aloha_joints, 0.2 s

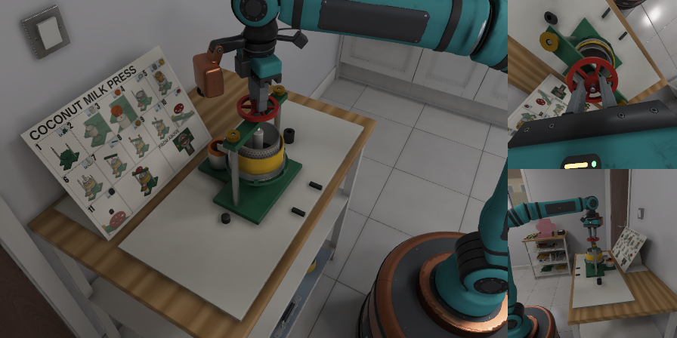R joints -28 4 83 0 93 -38, 624 293 277, 0 0 -100, -91 41 0, 25. Camera 183 838 792, 44 -53 -72, -77 -64 0
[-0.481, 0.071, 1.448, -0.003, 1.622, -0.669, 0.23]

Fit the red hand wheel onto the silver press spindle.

[-0.482, 0.072, 1.450, -0.003, 1.620, -0.677, 0.46]
